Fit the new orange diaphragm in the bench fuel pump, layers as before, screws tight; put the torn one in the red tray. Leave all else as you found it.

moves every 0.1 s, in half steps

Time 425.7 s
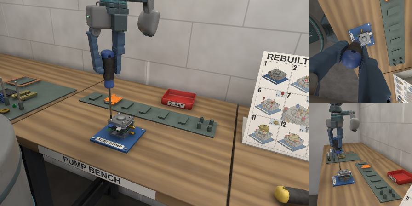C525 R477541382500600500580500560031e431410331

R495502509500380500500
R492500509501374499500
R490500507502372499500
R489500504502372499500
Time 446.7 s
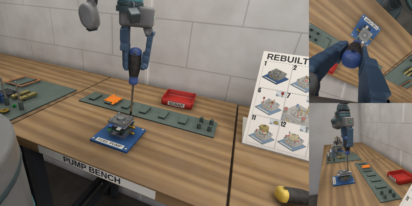C525 R486540388500600500402500520031e436412335

R507496505500626500500
R508496503500626500500
R508496501500626500500
R508498499500626500500
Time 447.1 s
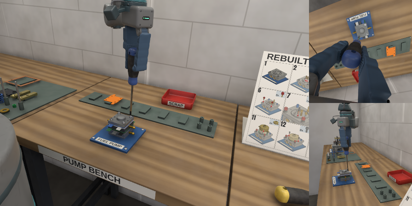C525 R488540389500600501454500589031e438413336

R509498496500626500500
R508498494500626500500
R506496492500626502500
R504496491500626502500
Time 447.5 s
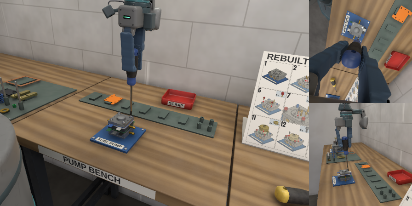C525 R490540389500600501530499595031e439413336

R501496488498626501500
R499498488497618500500
R498498493498578499500
R497498496
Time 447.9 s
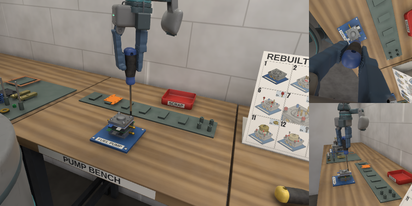C525 R491540387500600500593500537031e438413335

R497498497500506500500
hold
hold
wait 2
R496498500
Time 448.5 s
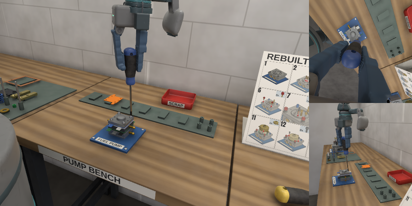C525 R491540386500600500594500534031e438413335

R496504500
R497510501500492500500
R499508504500450500500
R497502507500406500500
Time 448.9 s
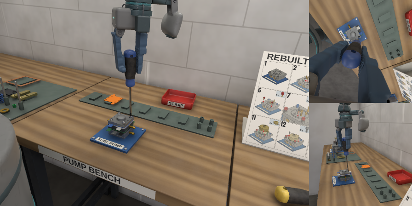C525 R491542387500600500589500546031e439413336

R494500508503380499500
R491500508501374498500
R491500507502372499500
R490500507502372499500
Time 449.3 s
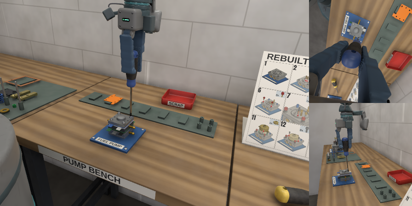C525 R490542389500600500522500598031e439414337

R488500503502372500500
R488500500502374500500
R486500499502374499500
R487500496501372498500
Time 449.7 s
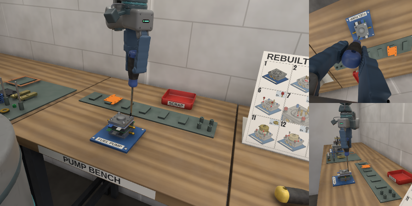C525 R488542390500600500447500585031e438413337

R488500493501372498500
R491500492502372499500
R493500490500374500500
R494500489500374498500
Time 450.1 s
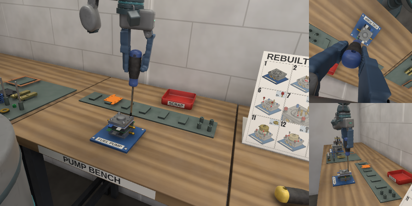C525 R486541388499600500400499499031e437413336

R496500488500372498500
R497500487500372498500
R502500487501374498500
R505500488501374498500
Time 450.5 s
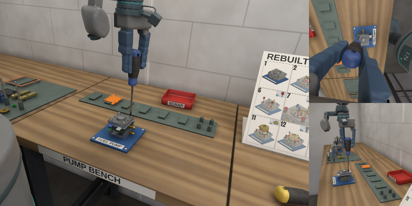C525 R486541386500600500438500422031e437412335

R507500489502372499500
R507500492501372497500
R507500496501374496500
R508500498500382496500
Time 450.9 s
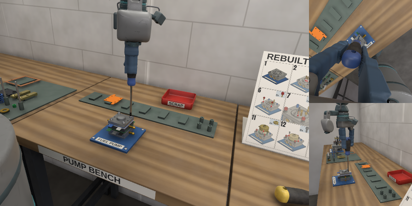C525 R488541385499600500523500403031e438412334

R504500499500422498500
R501500498501468498500
R499500497
hold
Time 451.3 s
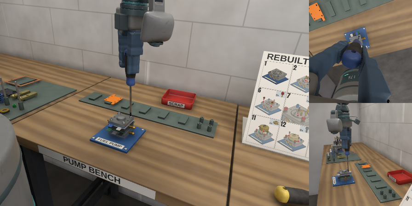C525 R488541385499600500555500416031e438412335

hold
R498492499
R498486499501508498500
R494486498501550498500
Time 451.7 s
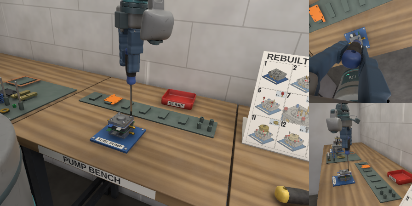C525 R489540385500600500550500414031e437412334

R488492497500596500500
R487496500499622502500
R489498503500626502500
R490498506498626502500
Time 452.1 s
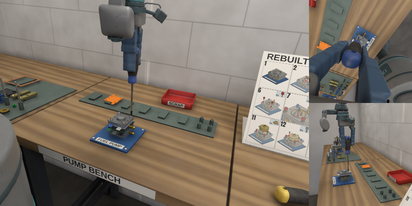C525 R487540385500600500469500405031e436412333

R489498508498626502500
R493496510499626503500
R494496509500626500500
R498496509500626500500
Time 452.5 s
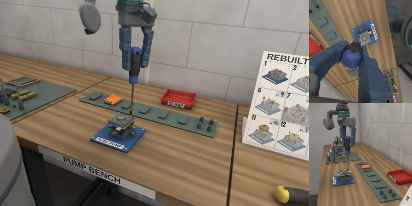C525 R486540387500600500406500465031e436412335

R498498508500626500500
R502498507499626502500
R504498506500626502500
R507496505500626500500
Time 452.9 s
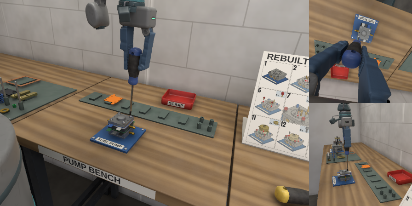C525 R487540389499600500414499551031e437412336

R508496503500626500500
R508496501500626500500
R508498499500626500500
R509498496500626500500
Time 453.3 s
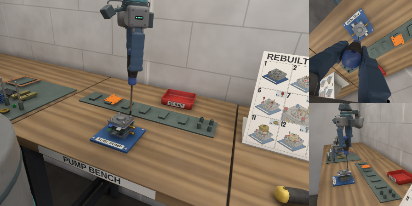C525 R489540389500600500487500599031e438413336

R508498494500626500500
R506496490500626500500
R504496491498626500500
R501496488498628501500
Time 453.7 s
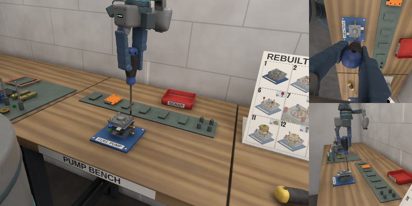C525 R490540388500600501561500580031e438413336

R500498490498618501500
R499498492500576500500
R498498495500530500500
R497498497500506500500
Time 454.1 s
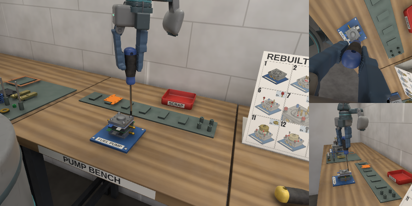C525 R491540386500600500594500534031e439413335

hold
hold
R498504499
R497510501500492500500
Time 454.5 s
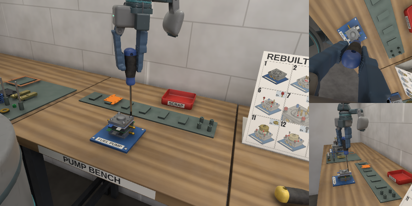C525 R491541387500600500594500534031e439413335

R496508505500452500500
R495502507501406498500
R493500510501378498500
R491500508501372498500
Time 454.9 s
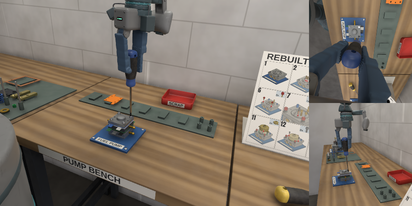C525 R490541388500600500553500585031e439414337

R491500507502372499500
R489500505502372499500
R488500503502372500500
R486500502500374500500
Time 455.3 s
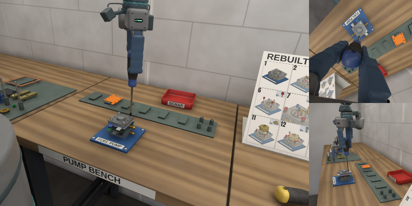C525 R488541390500600500467500594031e439413337

R486500499500374498500
R487500496501372498500
R488500493501372498500
R491500492500372500500
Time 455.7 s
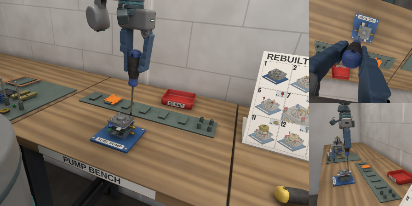C525 R486541389500600500406500534031e437413337

R493500490500372500500
R495500489500372500500
R496500486500372498500
R497500487500374498500
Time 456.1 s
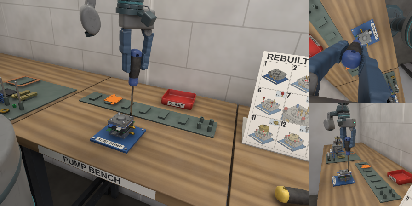C525 R486541387499600500415500447031e437412335

R500500487501374498500
R504500488501372498500
R505500491500372497500
R507500492501372497500
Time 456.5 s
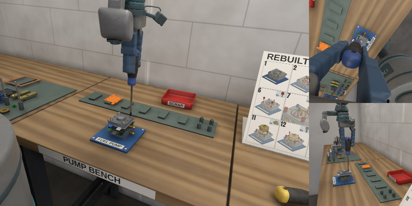C525 R487541385499600500488500401031e437412334

R509500496501372496500
R508500498500382498500
R504500499500424498500
R501500498501468498500
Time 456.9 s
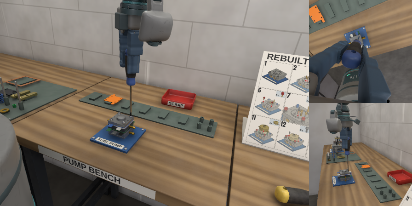C525 R488541385499600500552500415031e438413335

hold
hold
R498494499
R498486499501508498500
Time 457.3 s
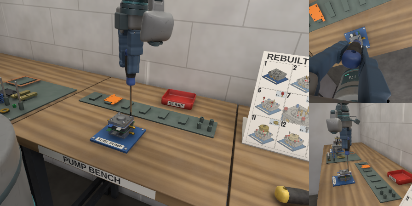C525 R488541385499600500553500415031e438412335

R494486498501546498500
R489492498500590500500
R487496500499614502500
R489498503498618501500
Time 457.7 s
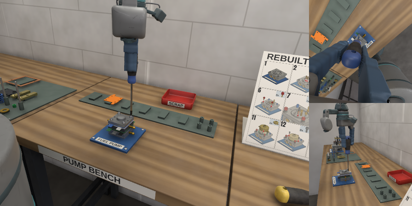C525 R487540385500600500493500400031e436412334

R490498506498618500500
R491498508500616500500
R494496507501618502500
R495496508501618502500
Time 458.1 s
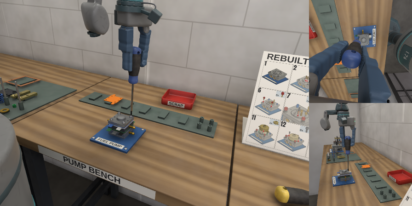C525 R486540386500600500421500438031e436412334

R497496508499618501500
R499498509499618502500
R501498509500618500500
R505496509500618500500
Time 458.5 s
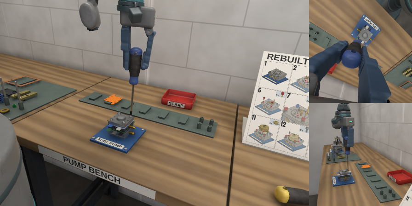C525 R486540389500600500401500517031e437412335

R506496506500618500500
R507496504500620500500
R505498502500620500500
R506498501500610500500
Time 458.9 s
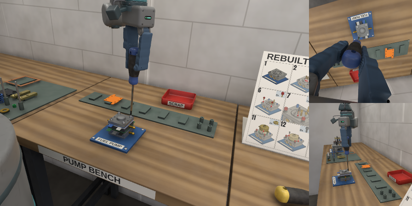C525 R488540390500600500447500585031e438413336

R503498500500572500500
hold
R498498499
hold
R499498497500500500500
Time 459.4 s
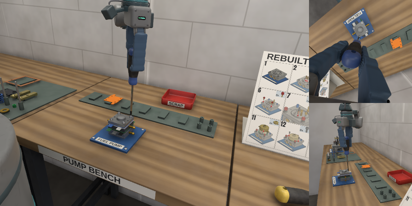C525 R489540390500600500467500594031e438413337

hold
hold
hold
R496496499
R496498501
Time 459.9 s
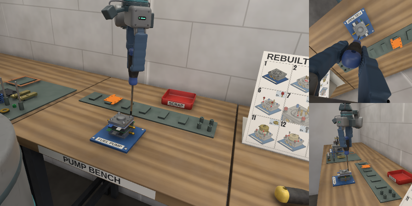C525 R489540390500600500467500594031e438413337

R496504501500502500500
R496508499500494500500
R492506497501454498500
R489502496501410498500
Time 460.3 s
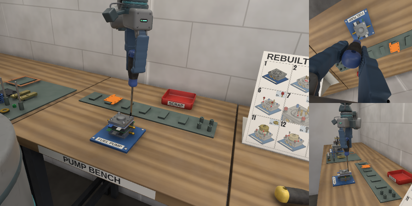C525 R488541390500600500448500586031e438413337

R487500496501386498500
R488500493500380500500
R489500491499380498500
R492500489499380498500
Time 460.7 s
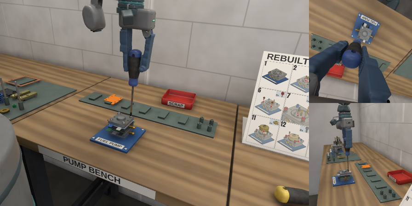C525 R486541389500600501404500529031e437413336

R494500487499380498500
R495500488498380498500
R498500488498380498500
R500500487499380497500
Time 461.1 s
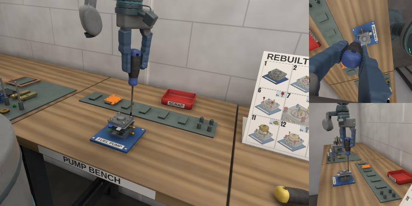C525 R485541387500600500421500439031e436412335

R503500488500382500500
R506500489499382499500
R506500491501380497500
R508500493501380497500
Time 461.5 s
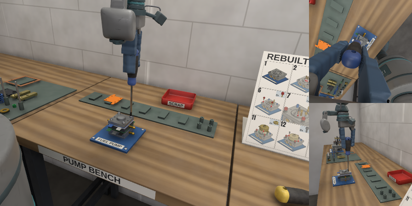C525 R487541385499600500493500400031e437412334

R509500494500382498500
R510500498500390498500
R504500499501428498500
R501500498502470496500
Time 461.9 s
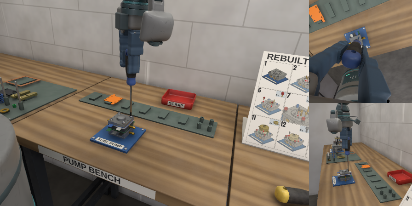C525 R489541385499600499553500415031e438413335

hold
hold
R497488501
R489478505501508496500
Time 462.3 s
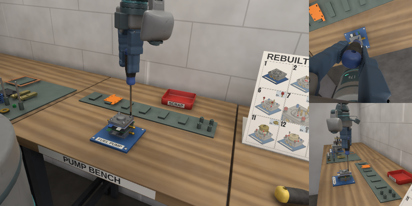C525 R488540385500600500554500416031e438412334

R466472523504526491500
R438476539507546485500
R421484552506556481500
R416492557506560481500
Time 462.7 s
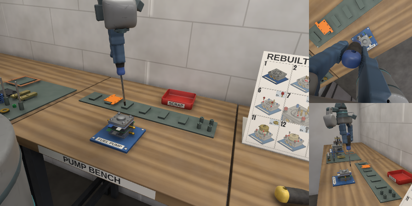C525 R478537392510599502530499405031e429410332

R417498557504562480500
R417498554502564480500
R421506551500562480500
R425528547498558480500
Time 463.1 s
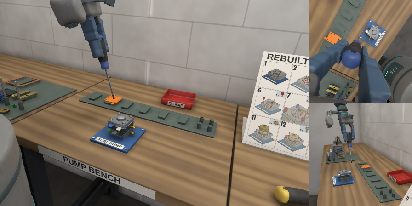C525 R460537405527596494481499402031e421410339

R437554540498550484500
R457570528498534490500
R477574514501518496500
R492568501501508497500
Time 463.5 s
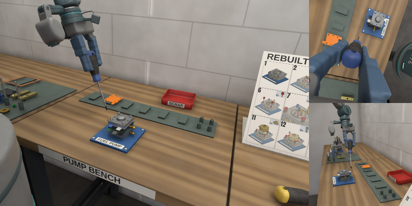C525 R452552411532594486461500408031e420418356

R492554497503502501500
R478542500504500509500
R461536505507500517500
R446538512509500522500
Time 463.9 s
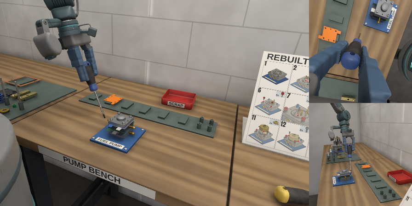C525 R448559412528595489461501408031e420421362

R439550515510500528500
R442554522512500530500
R446554522512500530500
R452558520511500526500
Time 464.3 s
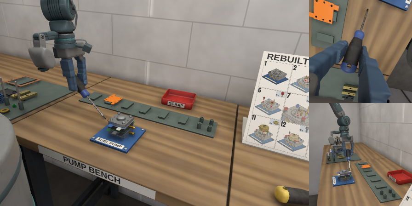C525 R435572416509600496461500408031e420425368

R458562518511500521500
R463568515508500514500
R472566510
R479560507502500504500
